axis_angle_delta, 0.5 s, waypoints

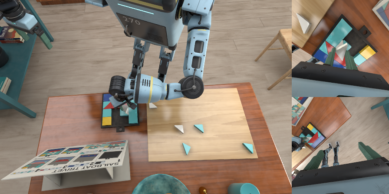R 461 -294 408, 0 0 -100, 0 -100 0, 110. L 463 58 79, 0 2 -100, 83 -56 -1, 30. Camera 748 328 918, -40 -20 -89, -41 91 -2

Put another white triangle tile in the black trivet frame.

right position: 0.0 0.0 0.0; rotation: 0.65 -0.13 -0.75 0.1
left position: 1.8 -4.7 -2.2; rotation: 0.00 -0.02 1.00 16.4; gripper: 2.6
